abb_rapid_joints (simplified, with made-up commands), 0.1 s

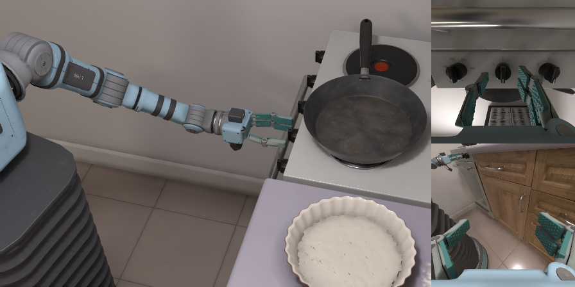R joints 7 40 56 -69 76 -96, 396 -316 805, 44 80 -40, 84 -53 -13, 120. L joints 1 39 52 17 32 25, 468 551 858, 98 20 1, -20 98 -1, 57. Torso joints 345. Camera 1036 -572 2144, -39 57 -72, 87 49 -8
T_ROB_R: MoveAbsJ [7.4,39.9,56.3,-68.9,76.5,-95.9], v10, fine, tool0;
T_ROB_R: g_MoveTo 119.9;
T_ROB_L: MoveAbsJ [0.6,39.2,51.9,17.3,31.7,25.2], v10, fine, tool0;
T_ROB_L: g_MoveTo 57.4;
Set_torso [345.3];

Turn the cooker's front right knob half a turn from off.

T_ROB_R: MoveAbsJ [7.3,39.9,56.4,-68.8,76.5,-96.0], v10, fine, tool0;
T_ROB_R: g_MoveTo 120.0;
T_ROB_L: MoveAbsJ [6.1,38.1,46.5,11.3,31.6,28.5], v300, fine, tool0;
T_ROB_L: g_MoveTo 53.3;
